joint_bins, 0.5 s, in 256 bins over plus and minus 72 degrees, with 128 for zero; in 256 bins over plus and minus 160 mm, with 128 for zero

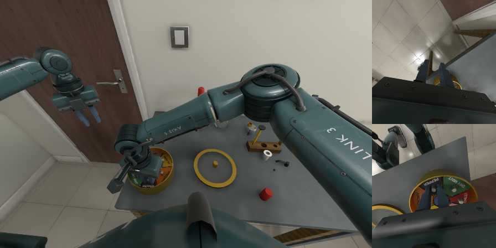R joints 99 -16 -111 89 -81 68 109, 306 150 764, 1 -1 -100, 13 99 -1, 15. L joints 89 68 -80 98 91 -99 65, 451 382 890, 0 0 -100, 59 -81 0, 26. Torso joints 272. Base. Camera 112 6 1207, 74 6 -67, 8 -100 0

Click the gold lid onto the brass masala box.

129 128 129 128 128 128 128 61 128 128 128 128 128 128 128 61 128 128 128 128
